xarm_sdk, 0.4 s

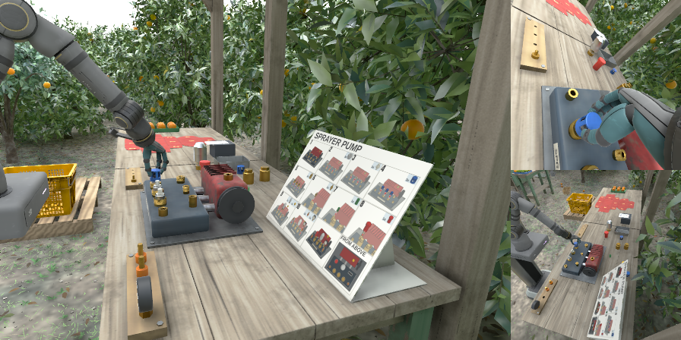R 475 153 115, -4 3 -100, 77 64 -1, 26, tips 12 18 104, 21 56 106, 5 58 105. Base. Camera 403 -913 412, 35 90 -27, 94 -35 3
arm.set_servo_cartesian([475.4, 153.2, 115.4, -179.3, -2.6, 129.9])
arm.set_gripper_position(270)
arm.move_thumb(12.1, 18.4, 104.3)
arm.move_index(20.6, 55.6, 105.8)
arm.move_middle(4.8, 57.6, 104.7)
base.move(0.0, 0.0, 0.0)

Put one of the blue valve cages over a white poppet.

arm.set_servo_cartesian([475.8, 153.6, 107.4, -179.3, -2.6, 129.8])
arm.set_gripper_position(113)
arm.move_thumb(14.3, 32.4, 100.9)
arm.move_index(19.0, 46.8, 103.2)
arm.move_middle(4.6, 51.6, 102.9)
base.move(0.0, 0.1, 0.0)
